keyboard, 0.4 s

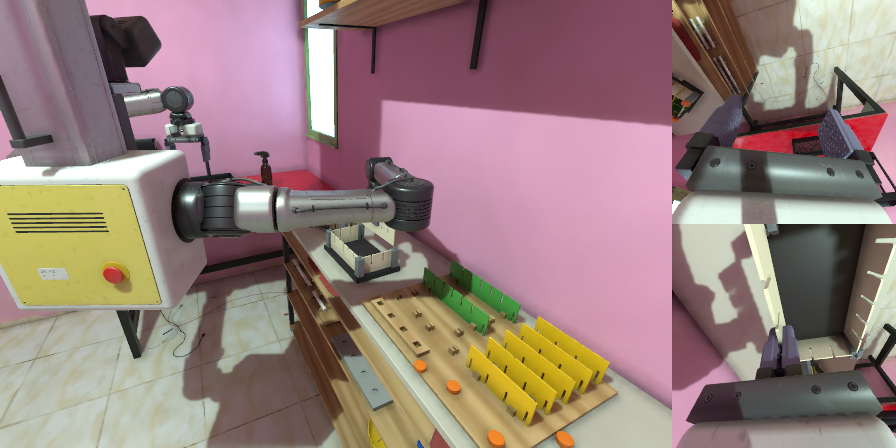R 131 424 959, 0 100 -1, -90 0 -44, 2. L -470 220 1011, 0 100 0, -100 0 0, 94. Base. Camera 557, 0 41 91, 100 1 0

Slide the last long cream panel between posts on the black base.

R> f9 x2
